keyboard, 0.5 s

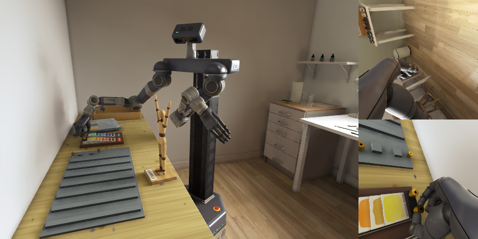R -588 483 1281, 0 100 1, -38 1 -93, 4, tips 18 33 106, 18 61 108, 7 43 74, -10 41 66, -21 39 59. L 204 348 993, 70 65 31, -15 -29 95, 96, tips 15 12 123, 21 -106 124, 4 -106 125, -13 -107 122, -28 -104 102. Base. Camera 533, 0 27 96, 100 -1 0

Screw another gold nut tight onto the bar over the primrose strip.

R> d3 e52 x4 thumb 0 8 -4 index 1 -6 -3 middle 0 0 -6 ring 0 0 -6 little 1 0 -5
